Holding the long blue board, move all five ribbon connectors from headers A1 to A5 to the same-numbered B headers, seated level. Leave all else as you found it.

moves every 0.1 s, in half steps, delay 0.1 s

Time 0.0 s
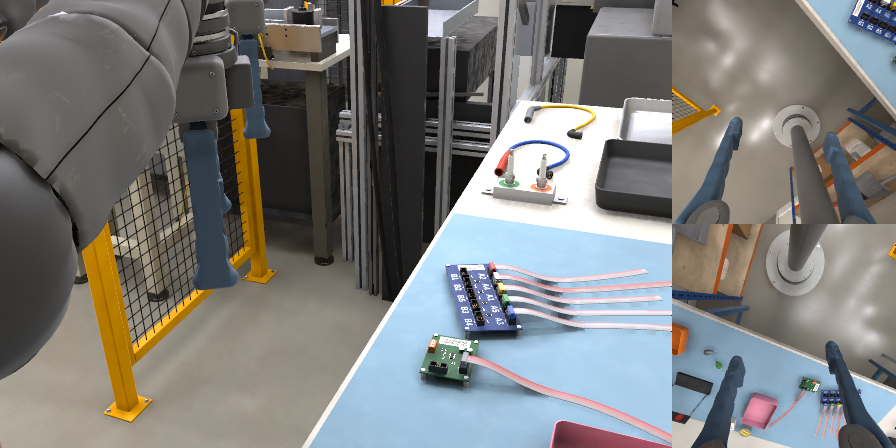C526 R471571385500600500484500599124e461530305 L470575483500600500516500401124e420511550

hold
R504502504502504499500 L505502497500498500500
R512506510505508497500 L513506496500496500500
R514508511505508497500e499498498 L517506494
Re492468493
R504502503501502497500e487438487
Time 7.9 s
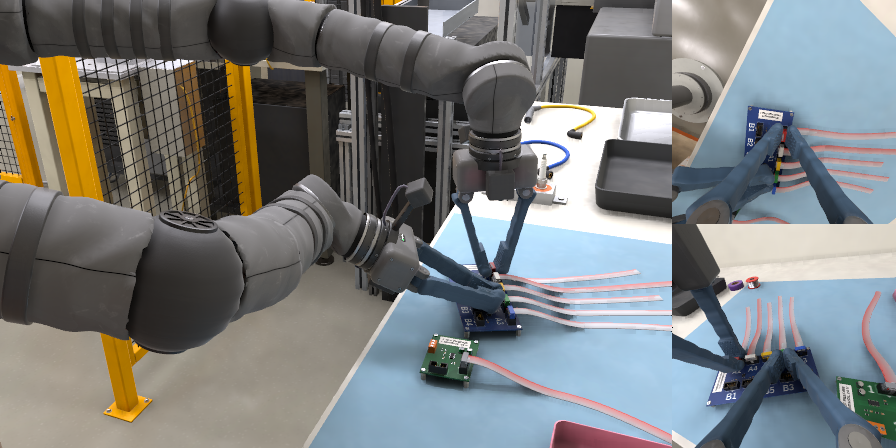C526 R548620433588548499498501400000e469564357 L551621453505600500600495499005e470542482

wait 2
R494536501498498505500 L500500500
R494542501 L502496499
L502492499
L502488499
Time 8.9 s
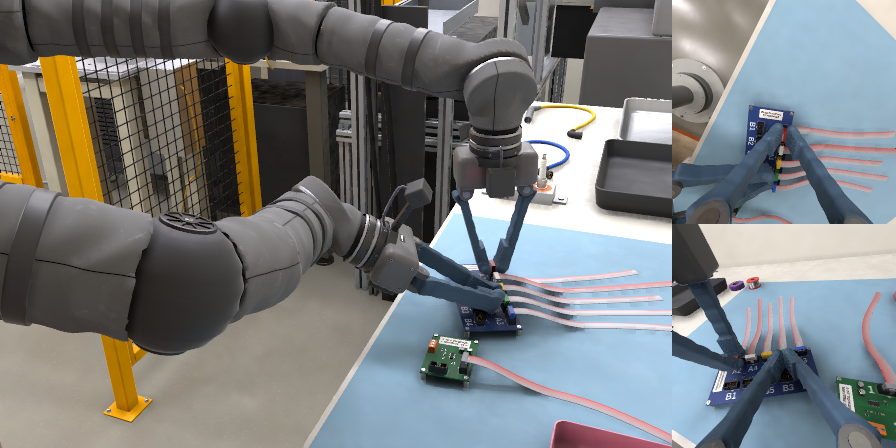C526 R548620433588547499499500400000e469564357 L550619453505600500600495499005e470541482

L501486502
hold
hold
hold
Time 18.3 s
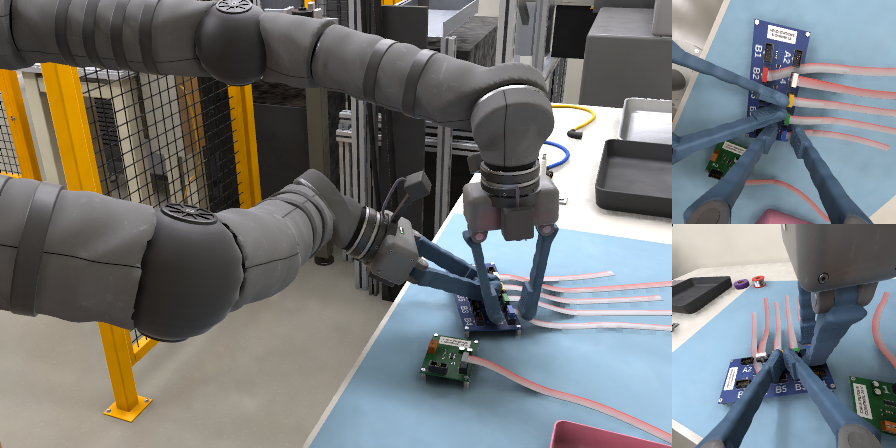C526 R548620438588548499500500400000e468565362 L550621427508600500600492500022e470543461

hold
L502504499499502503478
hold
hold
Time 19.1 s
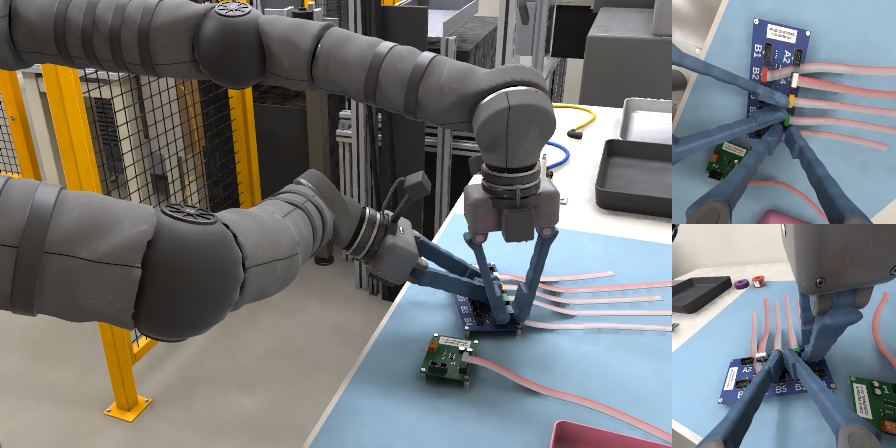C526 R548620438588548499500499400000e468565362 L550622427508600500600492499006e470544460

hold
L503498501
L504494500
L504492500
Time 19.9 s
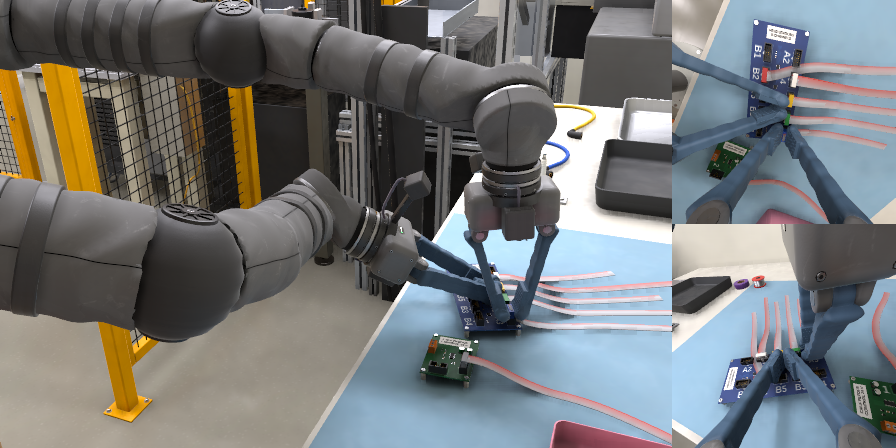C526 R548620438588548499500499400000e468565361 L550620427507600500600493499005e470543460

R495532498 L503474501
R497518499
R500502500e504488500 L500494500
R501484502
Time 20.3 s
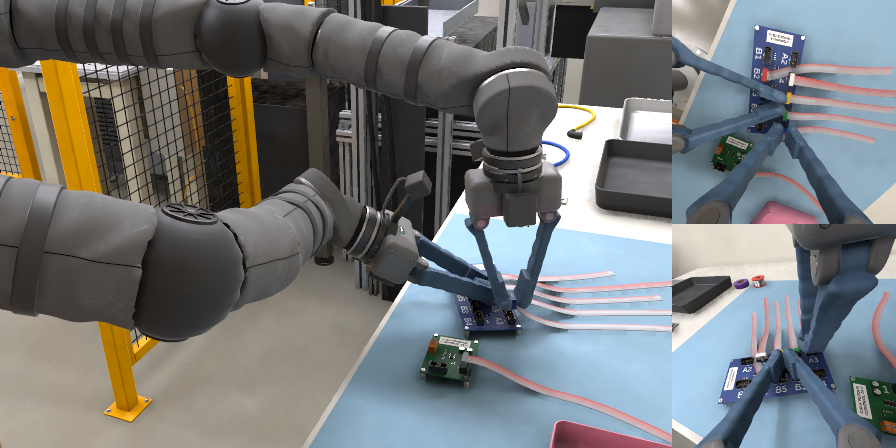C526 R548620438588548499500500400000e468565361 L551617427508600500600492499005e470541462

R500468509 L498500501
R500464527 L487500504
R500474545 L477500512501500502500
R499490561 L465504520
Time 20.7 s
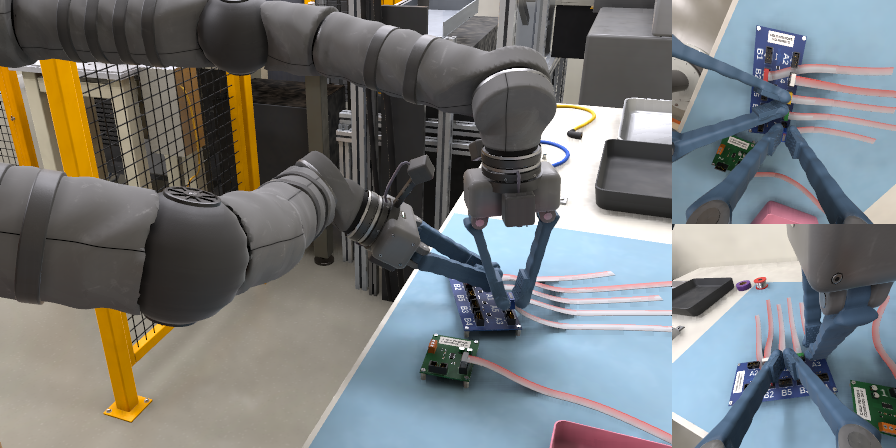C526 R548615440587550500500500400000e469561362 L550617427508600500600492499005e471540463

R499496565 L460506522500498504500
R498504563 L461506526
R499512556 L469502528498500505500
R499524538 L480500523
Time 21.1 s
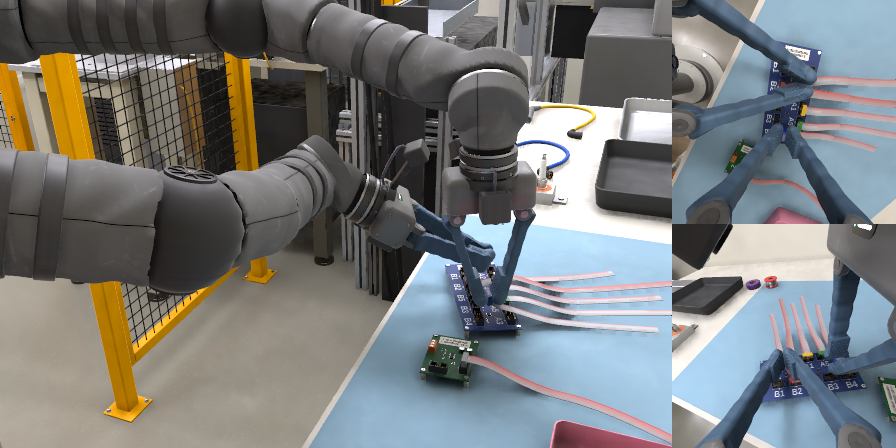C526 R548615451587550499499500400000e467561373 L543618431507600500600493500005e471538475

R500532522 L487500515
R501532506 L492502506
R498530501 L496504502501500502500
R496530497
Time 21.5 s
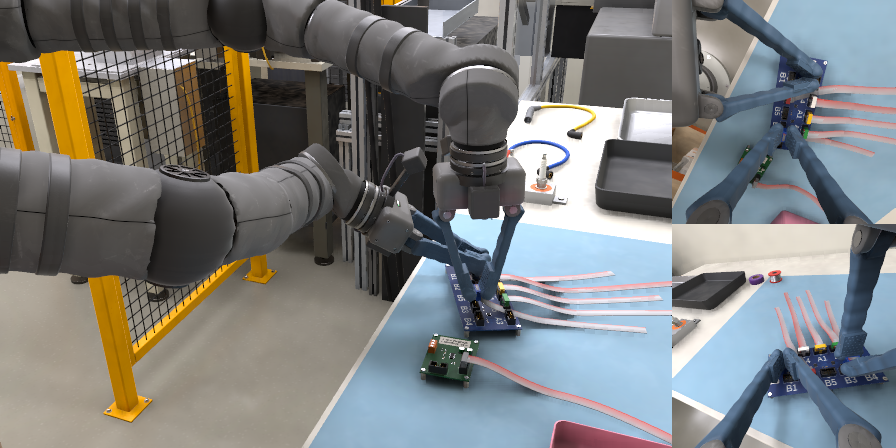C526 R548620455587550499499500400000e464564380 L541618433505600500600495499005e471537481

R494536496
R494538496
hold
hold
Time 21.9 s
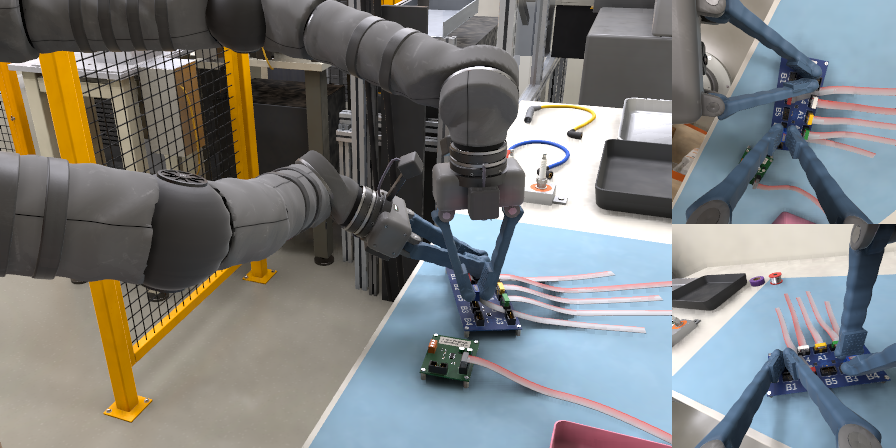C526 R548620455588547500499500400000e464565380 L541618433505600500600495499005e471537480

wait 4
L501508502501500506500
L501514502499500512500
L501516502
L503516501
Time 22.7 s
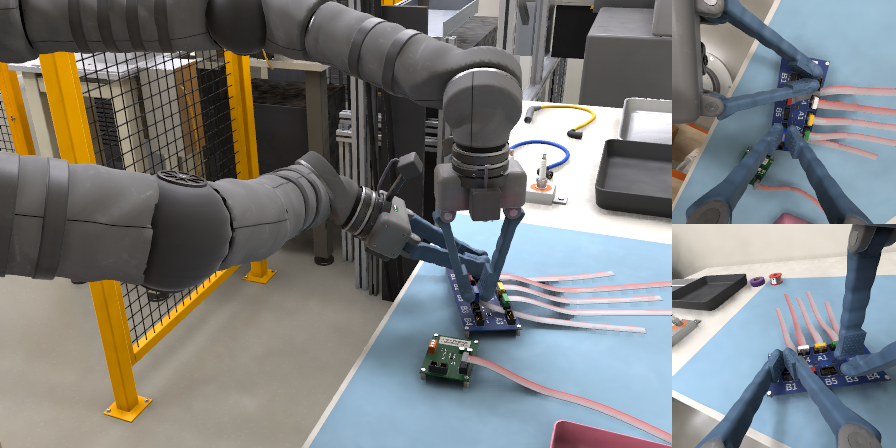C526 R548620455588547500500500400000e464565380 L541619433502600500600498499005e471538478

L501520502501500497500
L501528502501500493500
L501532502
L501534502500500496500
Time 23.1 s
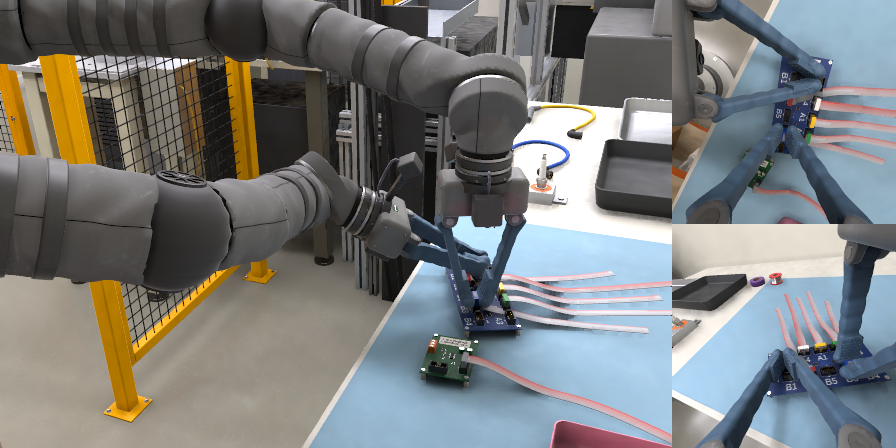C526 R548620455588547500500500400000e464565380 L541620433501600500600499499005e471539477

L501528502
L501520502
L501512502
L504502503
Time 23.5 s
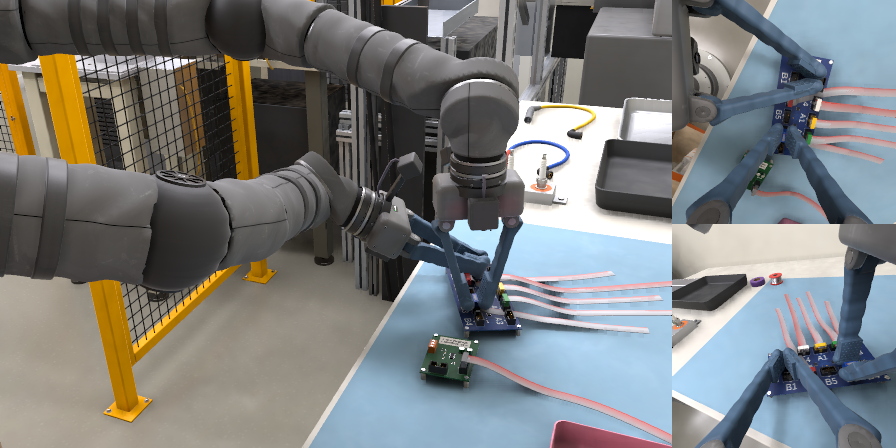C526 R548620455588547500500500400000e464565380 L541621433504600500600496499005e471540479

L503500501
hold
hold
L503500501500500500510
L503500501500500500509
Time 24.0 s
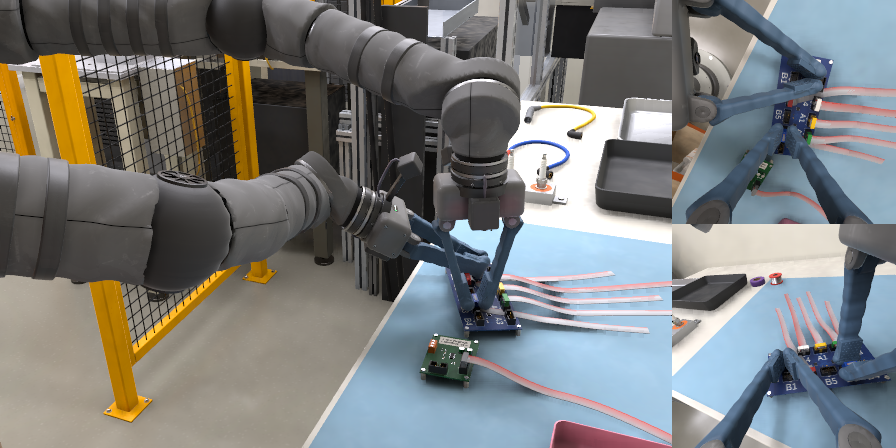C526 R548620455588547500500500400000e464565380 L541621433503600500600497499005e471539479

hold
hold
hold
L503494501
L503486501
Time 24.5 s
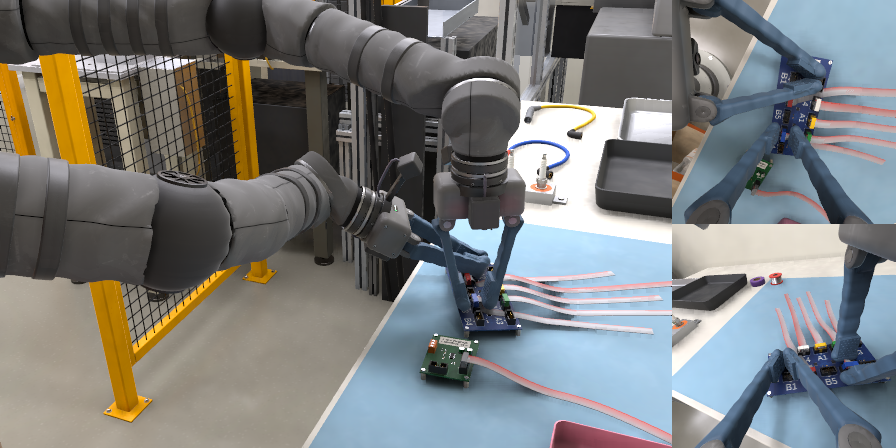C526 R548620455588547500500500400000e464565380 L541621433503600500600497499015e471539479

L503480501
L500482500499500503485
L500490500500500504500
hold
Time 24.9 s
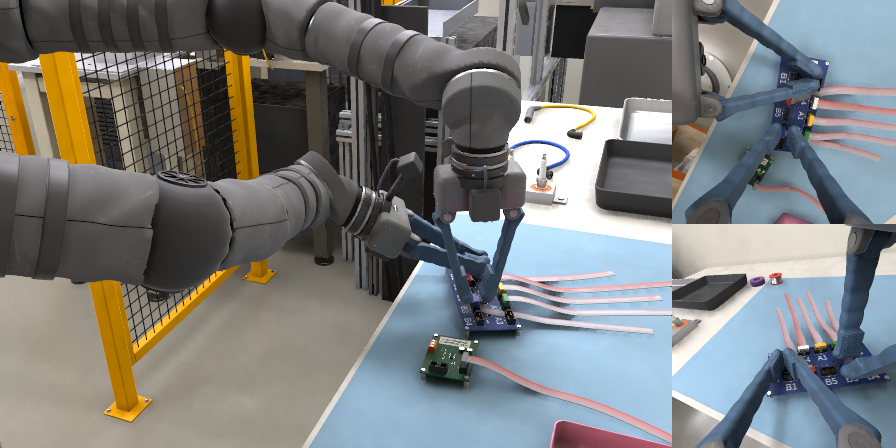C526 R548620455588547500500500400000e464565380 L541618433503600500600497499000e471538479

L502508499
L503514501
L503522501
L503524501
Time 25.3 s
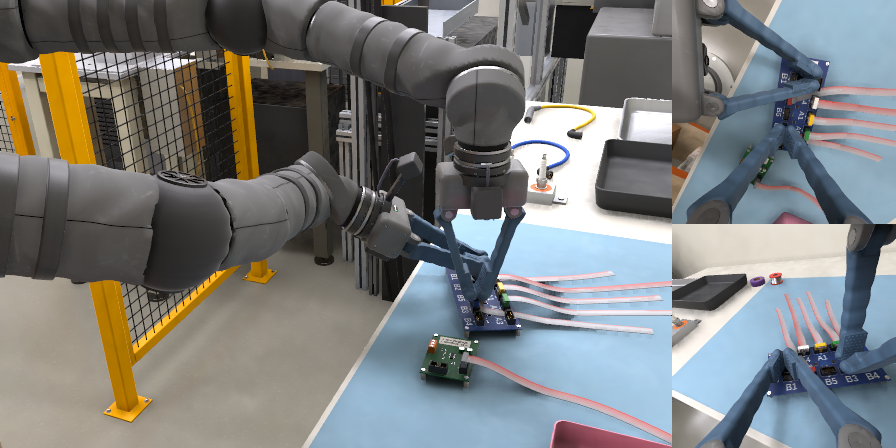C526 R548620455588547500500500400000e464565380 L541618433502600500600498499000e471538478

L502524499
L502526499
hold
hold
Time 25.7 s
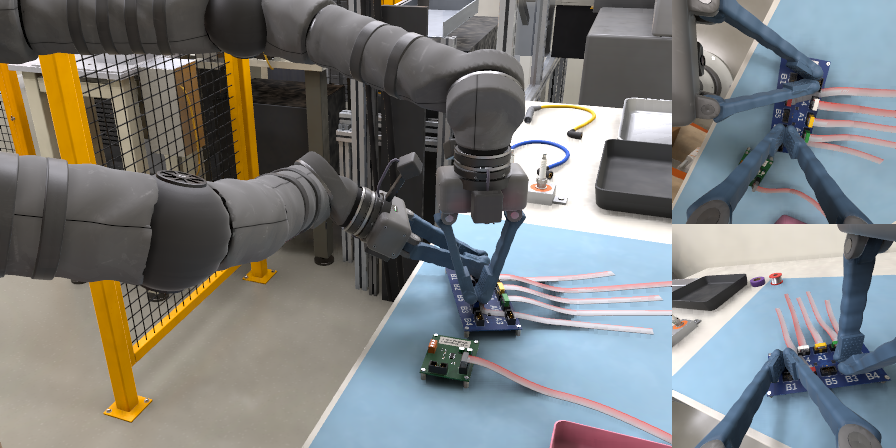C526 R548620455588547500500500400000e464565380 L541619434502600500600498499000e471539478

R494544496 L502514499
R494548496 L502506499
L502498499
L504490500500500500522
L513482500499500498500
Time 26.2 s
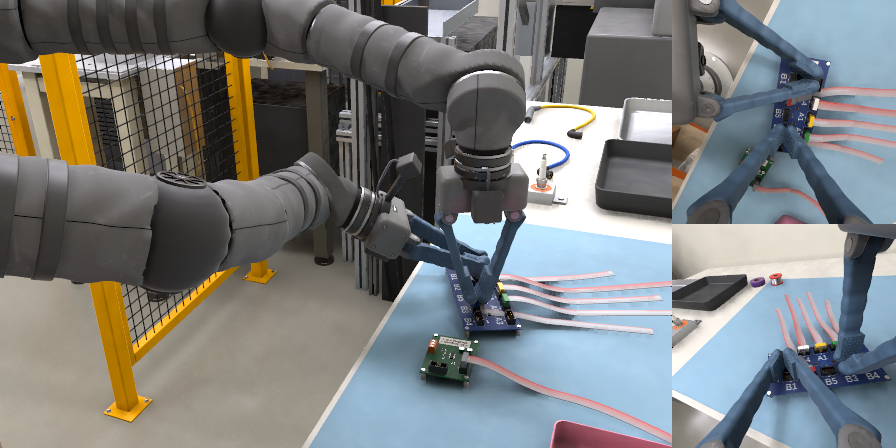C526 R548620455589547500500500400000e464565380 L541619433501600500600499499000e471538477

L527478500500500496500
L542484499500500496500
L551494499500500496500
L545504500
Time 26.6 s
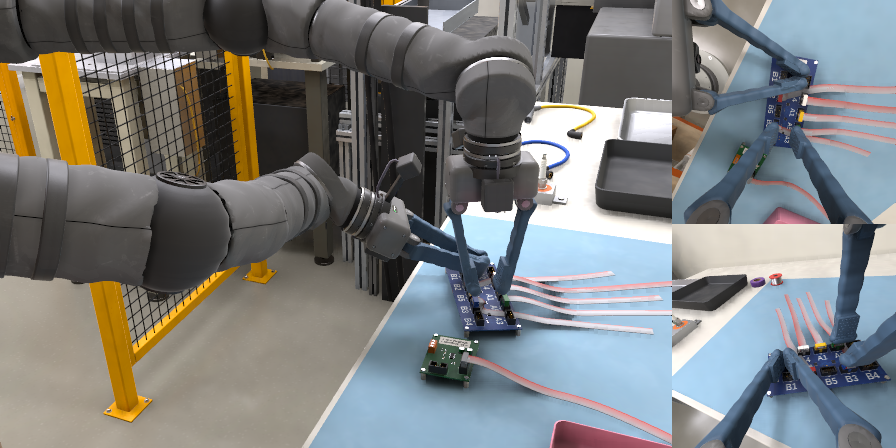C526 R548620455589547500500500400000e464565380 L545615433504600500600496499022e471537475

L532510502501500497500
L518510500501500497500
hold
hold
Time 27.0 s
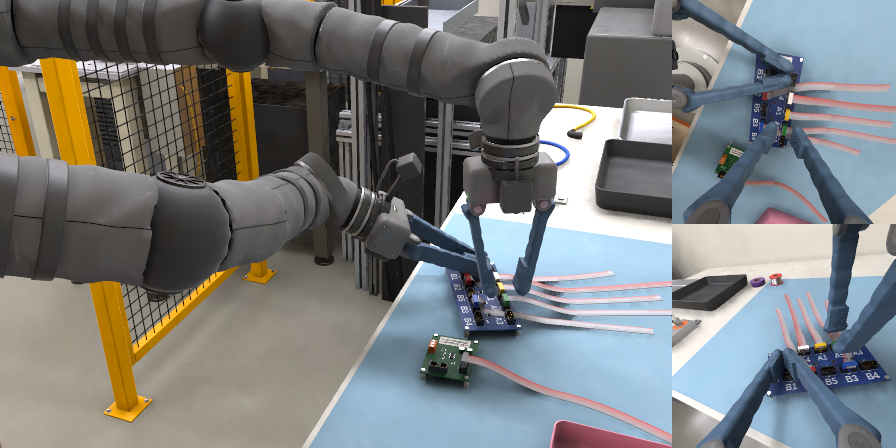C526 R548620455589547500500500400000e464565380 L550616433505600500600495499022e471540465

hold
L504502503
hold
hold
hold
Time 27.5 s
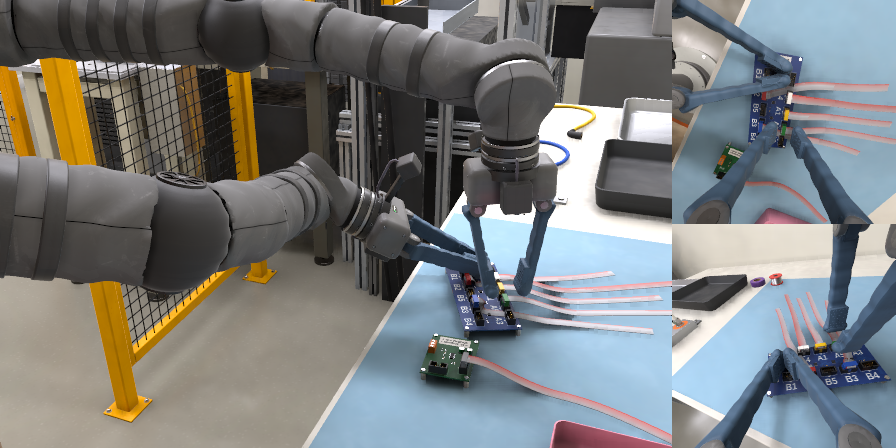C526 R548620455589547500500500400000e464565380 L550616433505600500600495499022e471540465

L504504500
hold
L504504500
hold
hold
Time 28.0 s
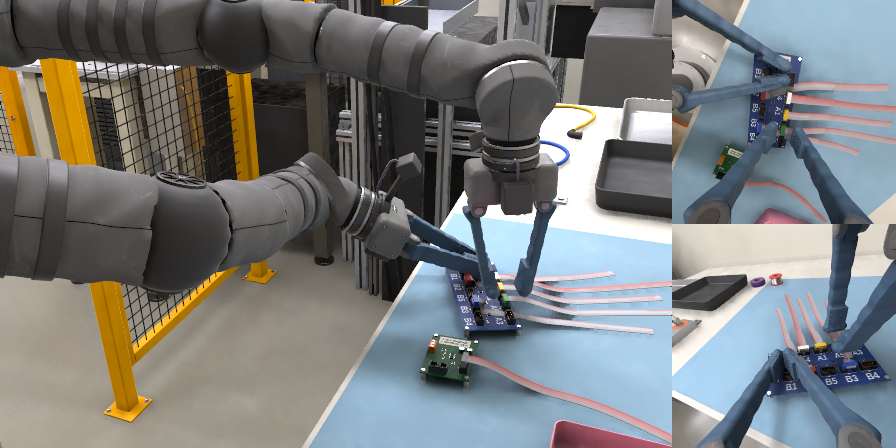C526 R548620455589547500500500400000e464565380 L550617433505600500600495499022e471540465

hold
L503510501
L503520501
L503526501
L503528501
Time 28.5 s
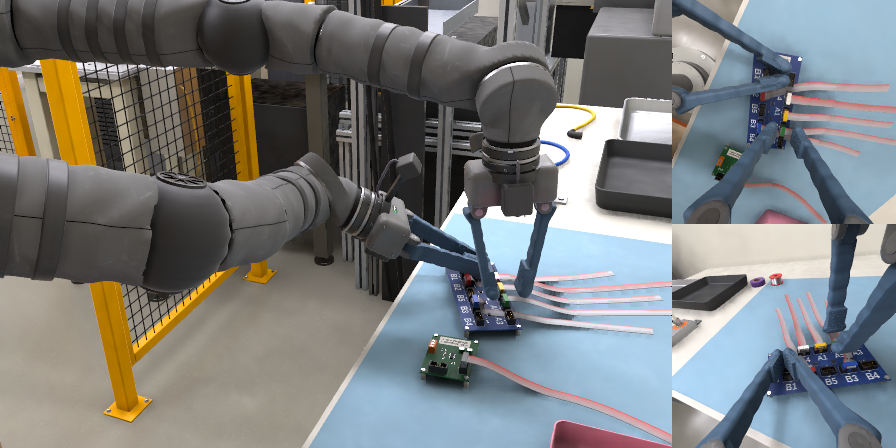C526 R548620455589547500500500400000e464565380 L551618433505600500600495499022e471541464

L502522499
L502518499
hold
hold
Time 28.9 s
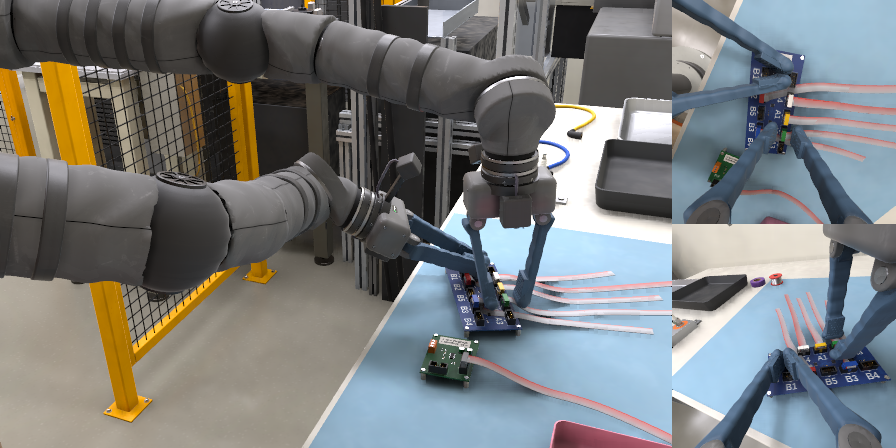C526 R548620455589547500500500400000e464565380 L550621433505600500600495499022e470543463

L503506501
L503506501500500500478
hold
hold
hold
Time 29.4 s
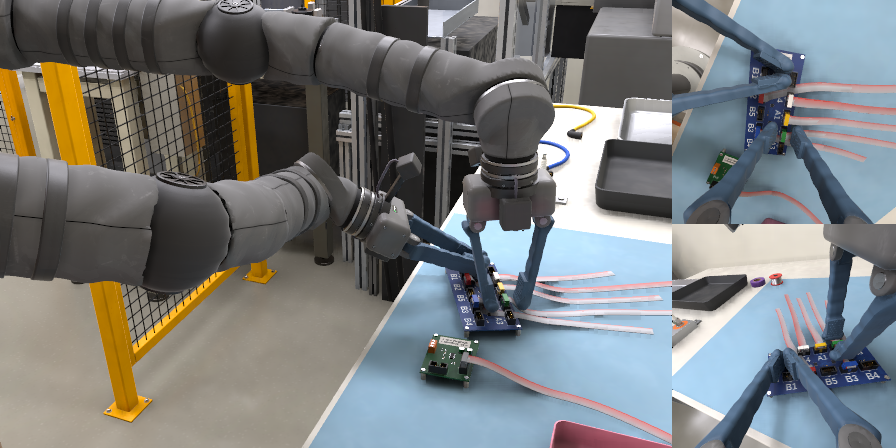C526 R548620455589547500500500400000e464565380 L551622433506600500600494499017e470543463

hold
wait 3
L504498500
L504494500
L504490500
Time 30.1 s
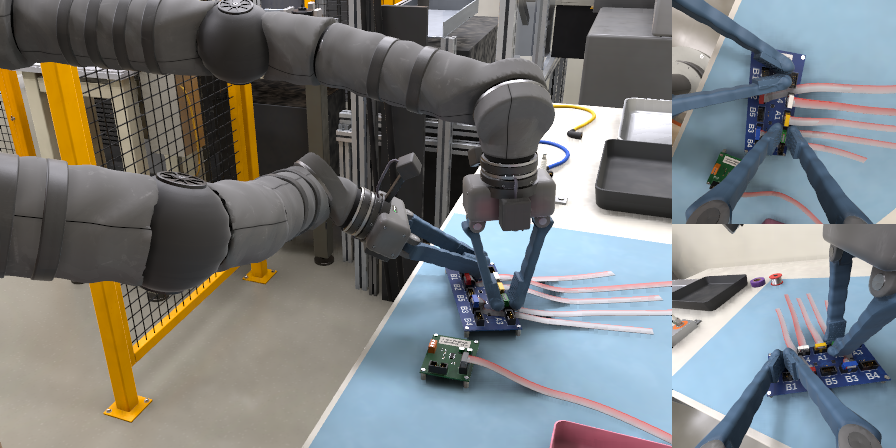C526 R548620455589547500500500400000e464565380 L550622433505600500600495499006e470543463

L504488500
L504486500
L504482500
L504476500
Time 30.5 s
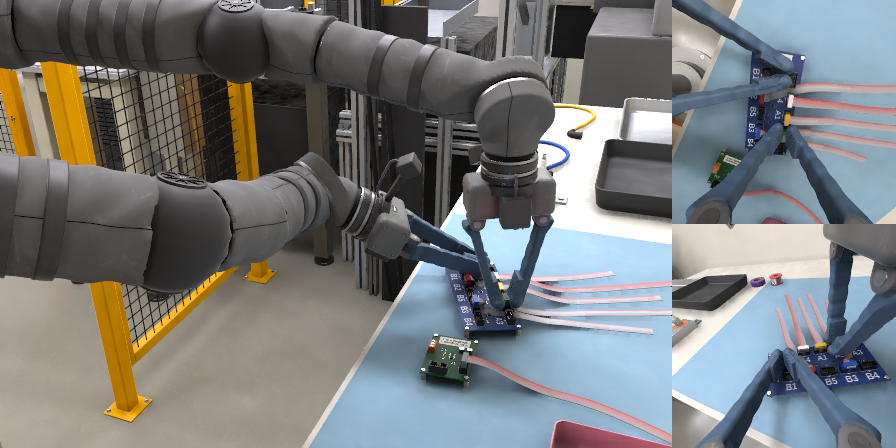C526 R548620455588547500500500400000e464565380 L550621433505600500600495499005e470543464

L501476502
L490488507
L478496513
L467504519499500503500
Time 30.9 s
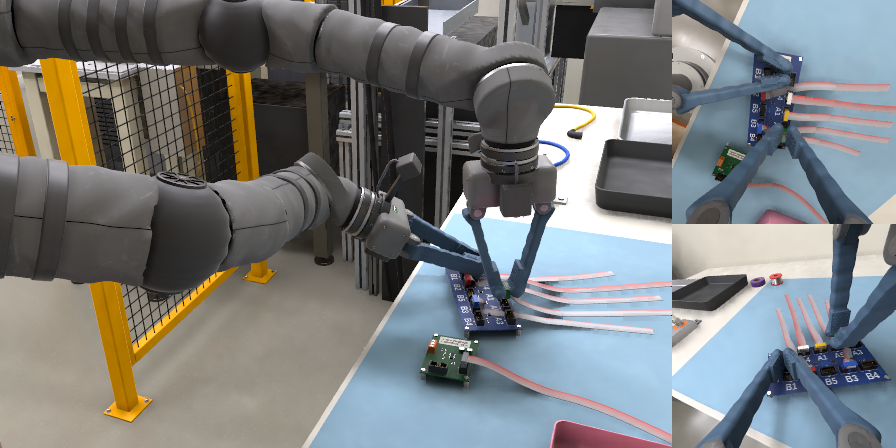C526 R548620455588547500500500400000e464565380 L550617433506600500600494499005e471540467

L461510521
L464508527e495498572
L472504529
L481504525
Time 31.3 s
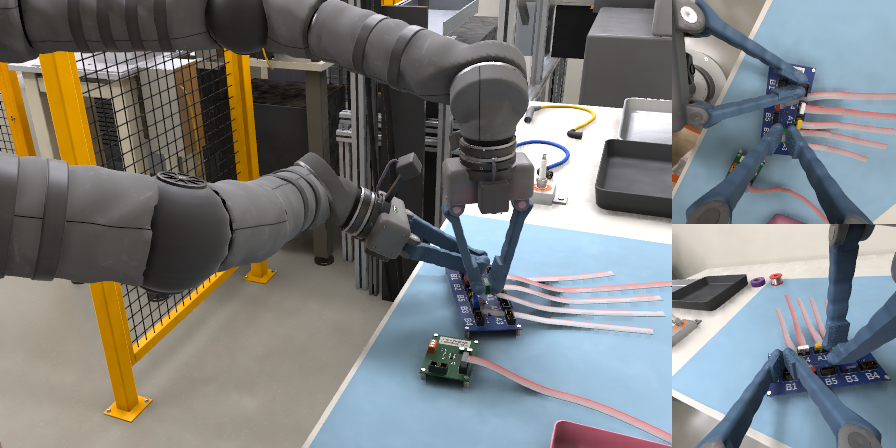C526 R548620455588547500500500400000e464565380 L544617437506600500600494499005e471537480

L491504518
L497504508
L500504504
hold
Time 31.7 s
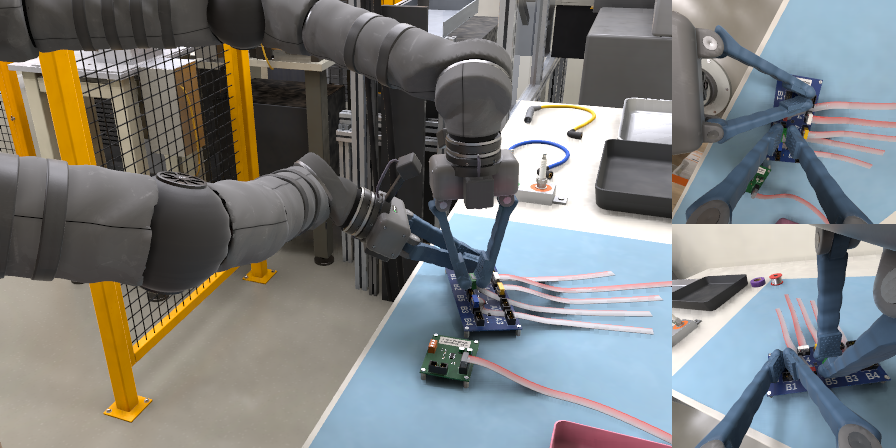C526 R548620455588547500500500400000e464565380 L541618440505600500600495499005e470538486

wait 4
L502504499
hold
hold
L502508499495500507500
L501514497491500513500
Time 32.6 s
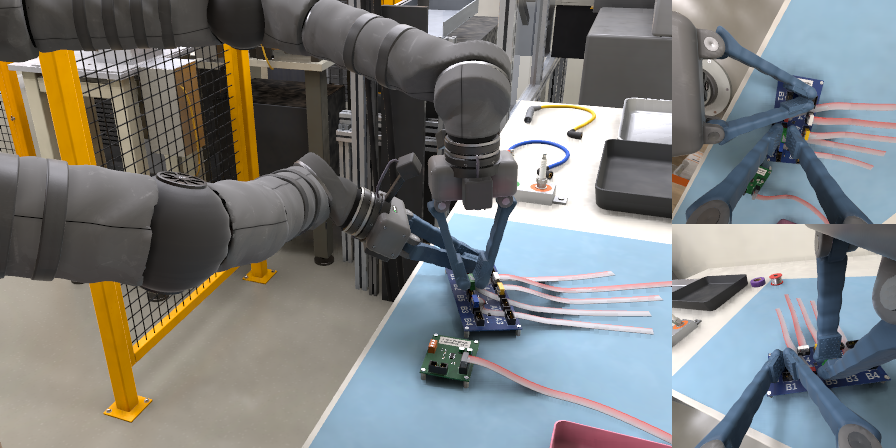C526 R548620455588547500500500400000e464565380 L541618440505600500600495499005e470538486

L502518499491498513500
L502520499
L503522501499500498500
L503528501500500491500
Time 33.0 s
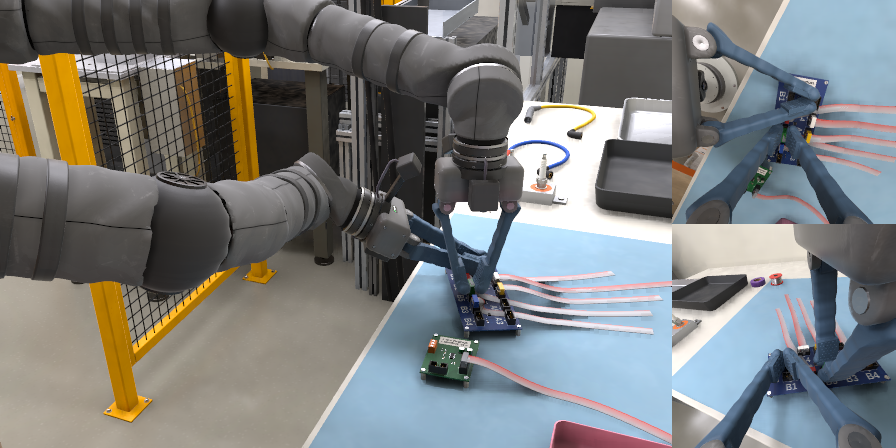C526 R548620455588547500500500400000e464565380 L541620440499600495600501500005e470540483

L501532502
L501534502499500494500
L501528502
L500522500
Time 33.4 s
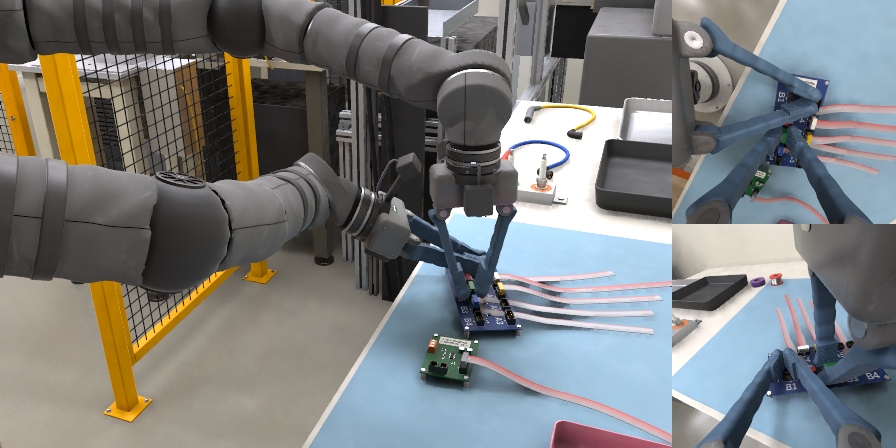C526 R548620455589546500500500400000e464566380 L541621440504600495600496500006e470541487

L503514501
L503504501
L503502501
hold
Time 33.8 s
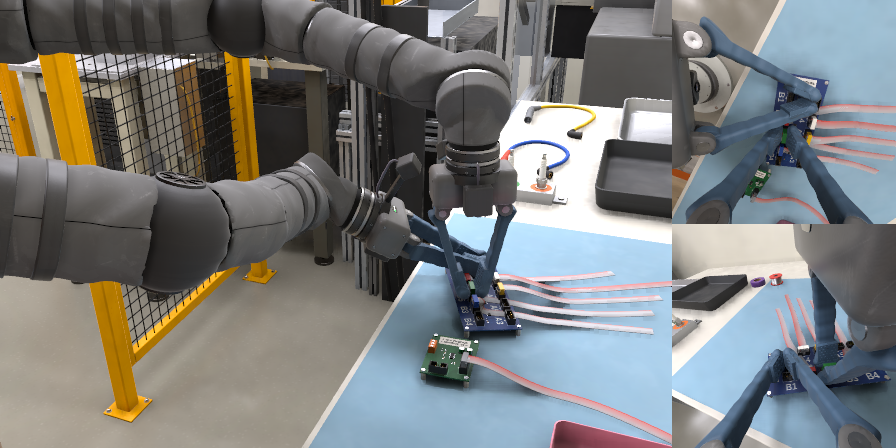C526 R548620455589546500500500400000e464566380 L541621440504600495600496500006e470540487

hold
L503502501500500500510
L503502501500500500509
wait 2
L503502501
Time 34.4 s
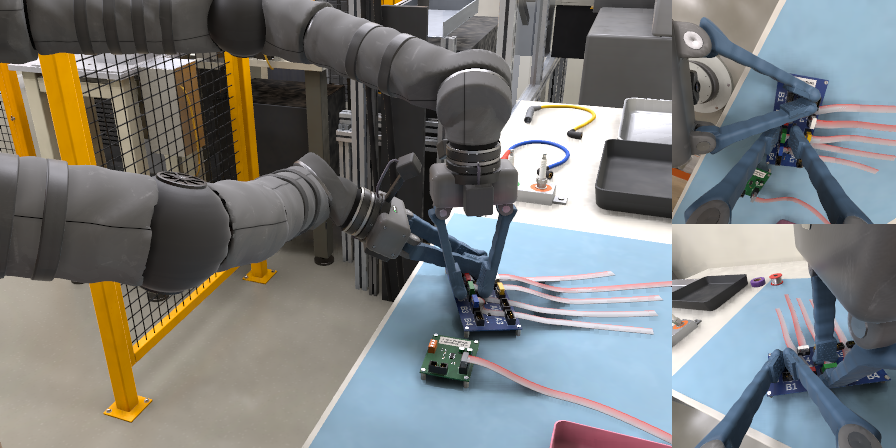C526 R548620455588547500500500400000e464565380 L541621440503600495600497500016e470540487

L503494501
L503486501
L503480501505500502500
L502482499509500505485
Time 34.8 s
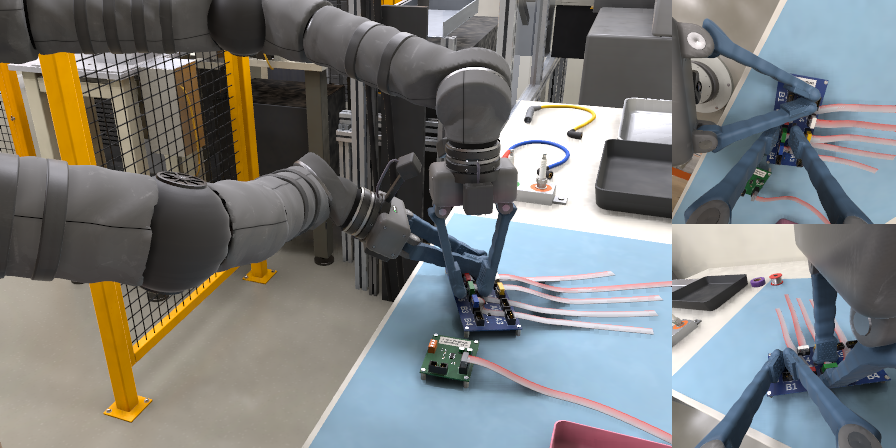C526 R548620455588547500500500400000e464565380 L541620440504600495600496500015e470540487

L502490499509500505500
L502498499
L502506499
L503514501
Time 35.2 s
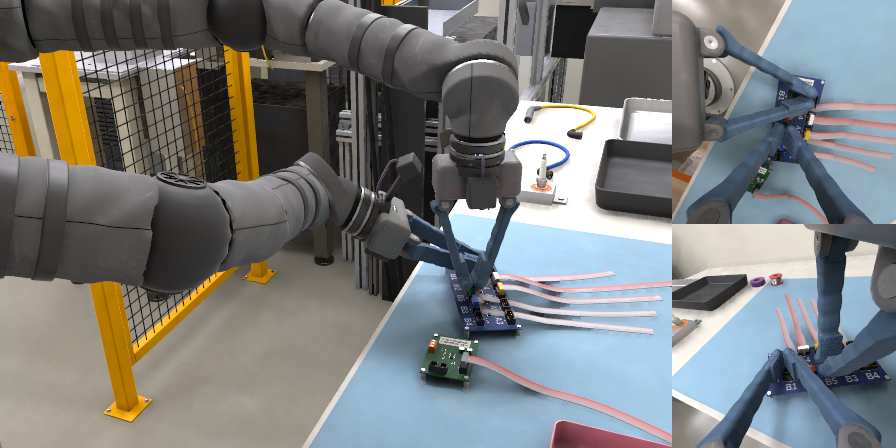C526 R548620455588547500500500400000e464565380 L541618440502600500600498500000e470538484

L503524501
L503530501
L503532501
L502532499
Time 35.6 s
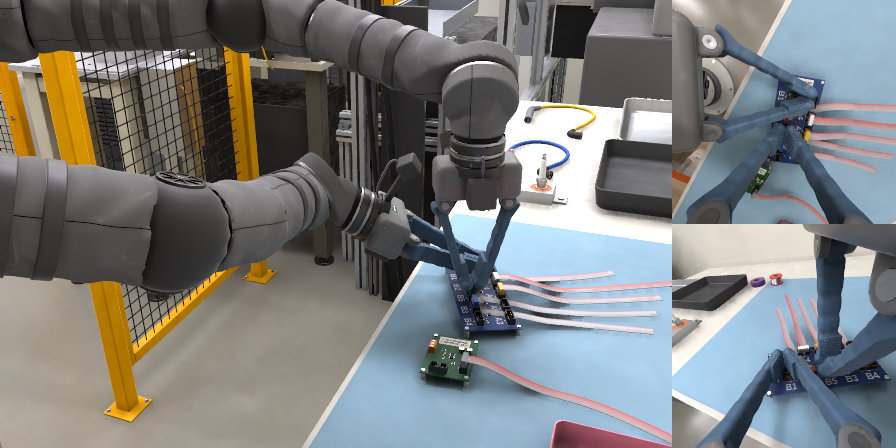C526 R548620455589546500500500400000e464566380 L541619440502600500600498500000e470539483

hold
L502526499
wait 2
L502516499
L502506499
L502500499
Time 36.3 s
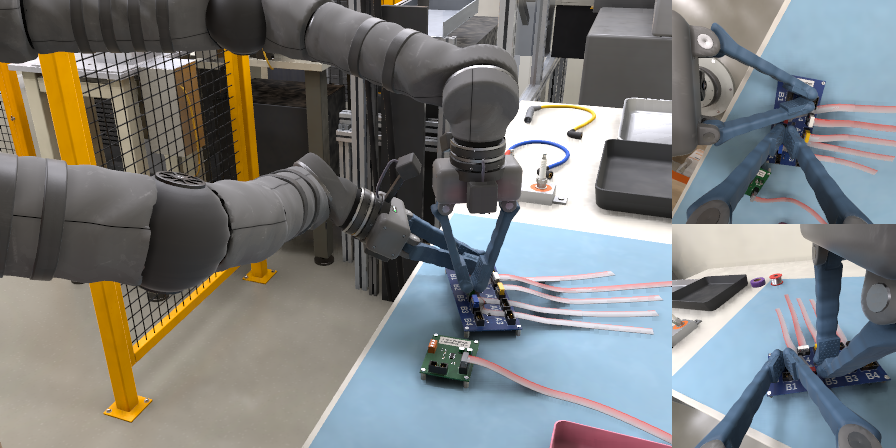C526 R548620455589546500500500400000e464566380 L541619440502600500600498500000e470539483

R496544496 L504492498500500500522
R498524496 L517484498
R500502500e504486500 L534480501
R502492504 L551484504499500498500
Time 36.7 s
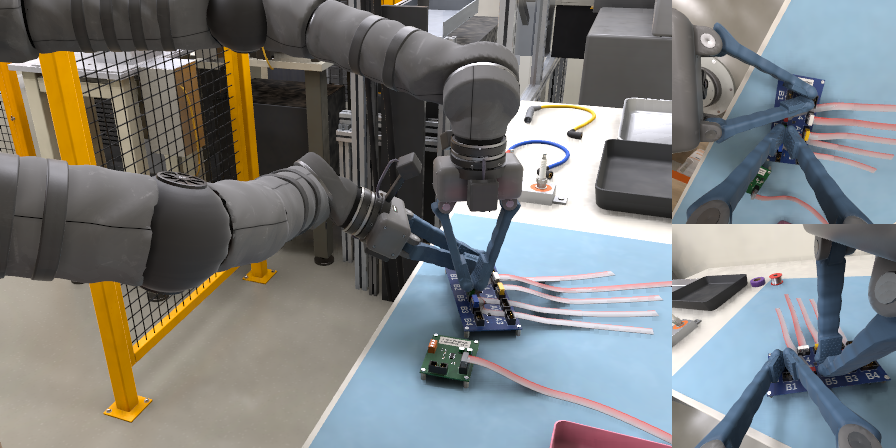C526 R548620455588547500500500400000e464565380 L541618440502600500600498500000e470538483

R501486506 L556488510501500497500
R500490509 L544494525500500496500
R500502509 L525498537
R499514507 L508506538
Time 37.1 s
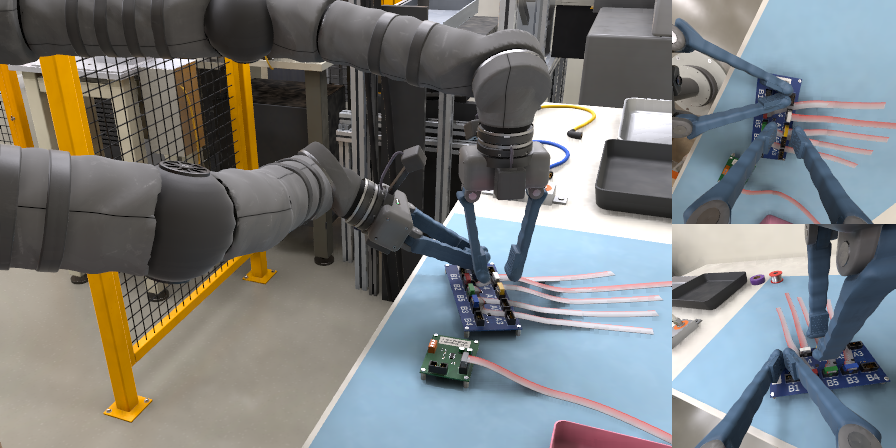C526 R548619456587550500500500400000e464563380 L550616441503600500600497500022e471539472

R497522504 L500510527501500497500
R496530497
R496538496 L499506503
R496540496
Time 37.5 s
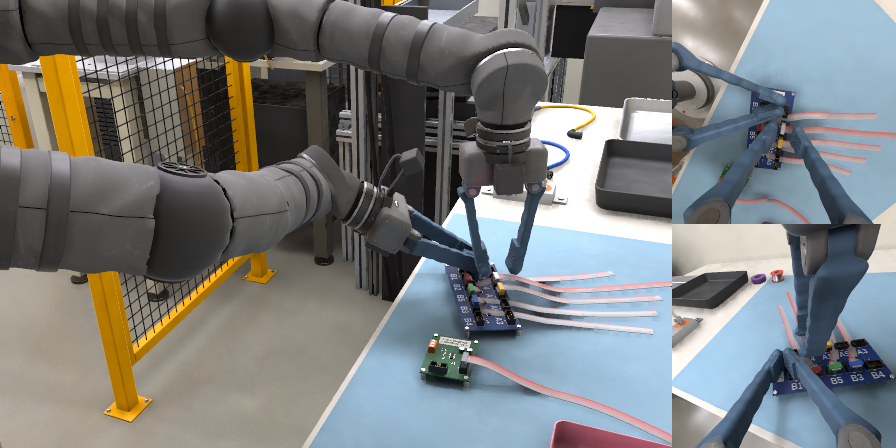C526 R548620457587548500500500400000e463564382 L551617446504600500600496500022e471539476

hold
hold
L501512502
L501520502
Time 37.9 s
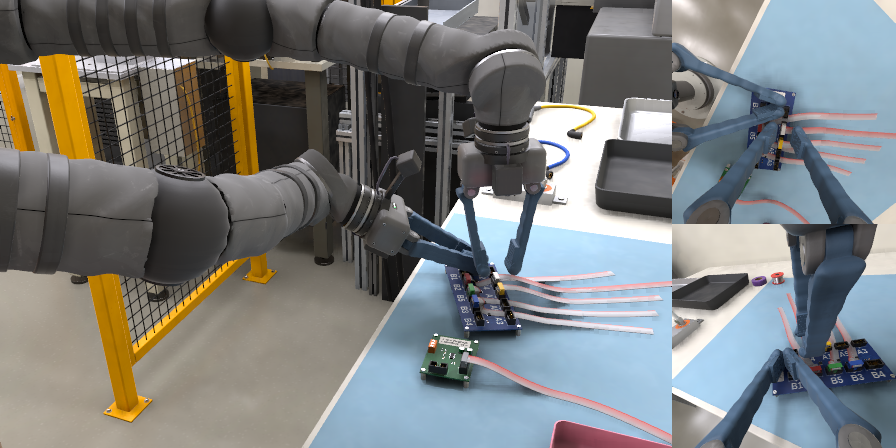C526 R548620457588547500500500400000e463565382 L550617446504600500600496500022e471539476

L501528502
L503526501
L502522499
L503516501
